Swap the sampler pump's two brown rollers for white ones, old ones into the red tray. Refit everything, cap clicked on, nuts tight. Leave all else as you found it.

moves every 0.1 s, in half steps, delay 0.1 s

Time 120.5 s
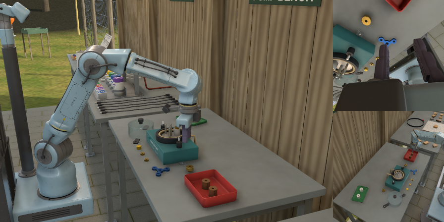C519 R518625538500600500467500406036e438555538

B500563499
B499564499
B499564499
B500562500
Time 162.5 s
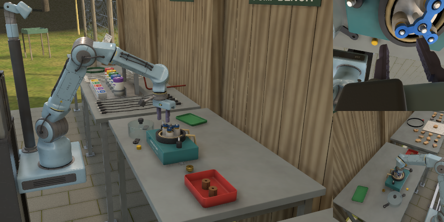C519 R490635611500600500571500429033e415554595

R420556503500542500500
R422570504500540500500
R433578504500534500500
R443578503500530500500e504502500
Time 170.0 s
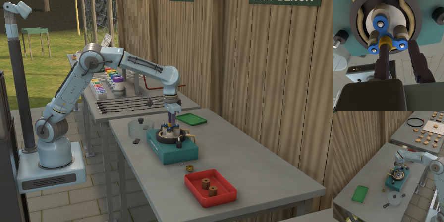C519 R503636602500600500533500405028e425561593

R494492517
R489496530
R492510525
R498520508500500500495
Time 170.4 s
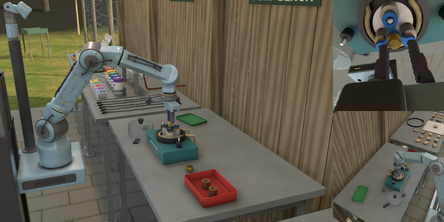C519 R502635606500600500533500406028e424560595

R502520496
R503512495
hold
R501504498
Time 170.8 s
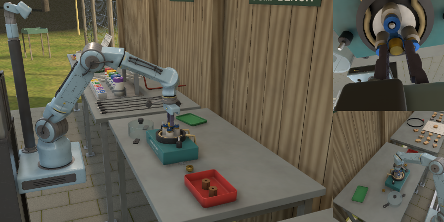C519 R502639606500600500533500405023e425561595

R500502500500500500490
hold
hold
hold
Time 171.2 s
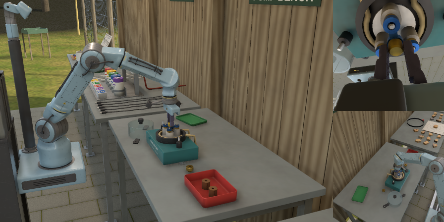C519 R502639606500600500533500405021e425561595

R500500500
R500498500
hold
R500496500
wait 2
R500496500500500500510
R500496500500500500507
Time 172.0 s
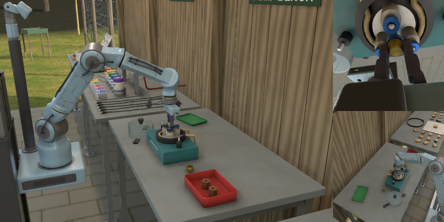C519 R502639606500600500533500405021e425561595

hold
hold
R499500502
R498500504
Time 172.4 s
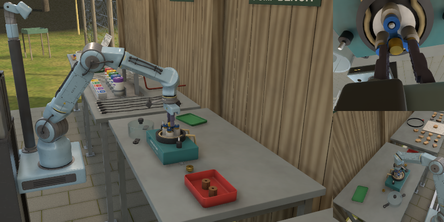C519 R502638606500600500533500405028e425561595

R497490505
R498476504
R493468510500502500507e488490501
R482474522500508500500
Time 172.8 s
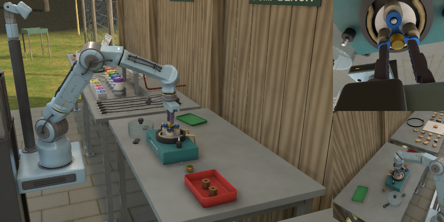C519 R502635607500600500532500405028e424560596

R469484540500514500500
R455496563500518500500
R447506574500522500500
R444514577500524500500
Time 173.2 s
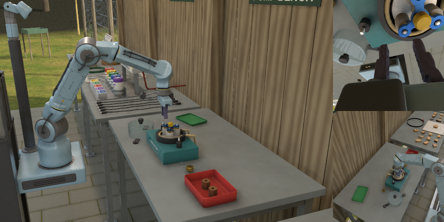C519 R494632617500600500522500402035e419555599

R444518577500524500500
R444520577500524500500
R446524576500522500500
R444526575500522500500
